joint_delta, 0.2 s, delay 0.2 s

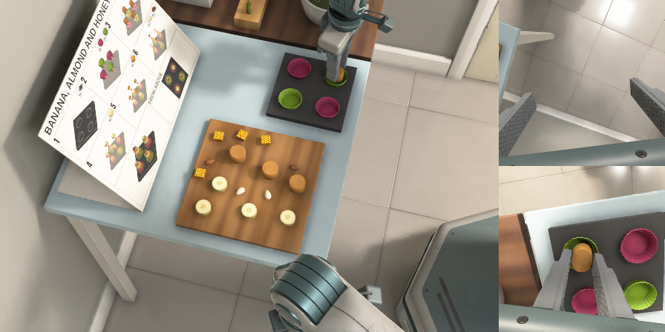R joints 110 89 -116 124 -93 85 -97, 406 -505 56, 0 0 -100, 74 67 0, 29. L joints 106 18 -92 73 104 -98 56, 688 78 260, 0 0 -100, 0 100 0, 128. Torso joints 595. Base. Camera 802 283 1307, -10 -44 -89, -96 27 -2

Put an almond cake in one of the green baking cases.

R495500496498495495500499 L500500500500500500501500 B500500500
